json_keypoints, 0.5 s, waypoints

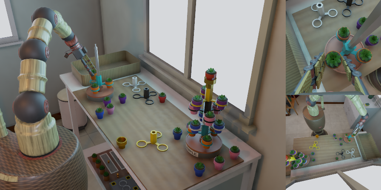R 685 378 162, 29 -33 -90, -74 -67 1, 46. Base. Camera -475 -963 992, 68 54 -50, 62 -79 -2
{"arm": {"points": [650.3, 416.9, 270.4, 709.3, 400.2, 162.0, 660.3, 355.4, 162.6]}, "base": [0.0, 0.0, 0.000]}

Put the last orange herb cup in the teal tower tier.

{"arm": {"points": [648.1, 417.4, 249.3, 706.4, 399.8, 141.1, 659.3, 356.7, 141.5]}, "base": [0.1, 0.0, 0.000]}
